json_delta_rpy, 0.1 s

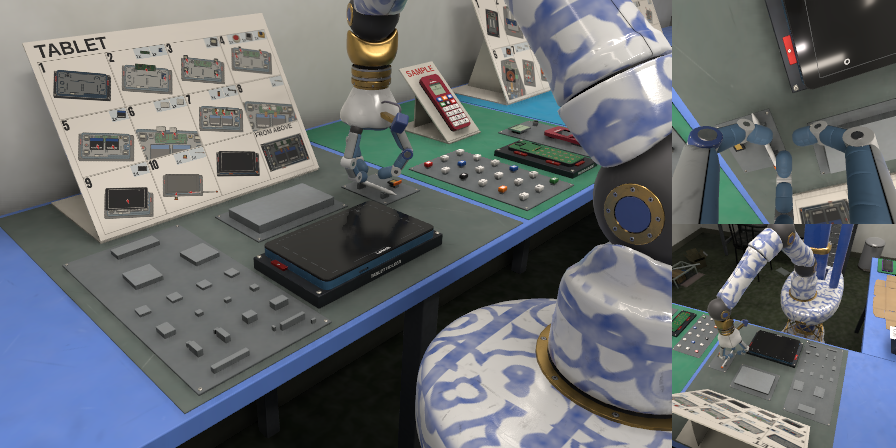R 550 -167 43, 0 1 -100, 75 67 1, 24, tips 0 -22 132, 16 9 133, -16 9 133. Base. Camera -84 497 419, 65 -61 -45, -68 -73 -1

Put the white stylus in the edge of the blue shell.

{"arm": {"position": {"x": 4.9, "y": -6.7, "z": -1.1}, "rotation": {"roll": 0.0, "pitch": -0.1, "yaw": -2.3}, "grip": 0.14, "thumb": {"thumb_x": 0.0, "thumb_y": 1.0, "thumb_z": -1.0}, "index": {"index_x": -2.8, "index_y": -2.0, "index_z": -2.0}, "middle": {"middle_x": 2.8, "middle_y": -1.9, "middle_z": -2.0}}}
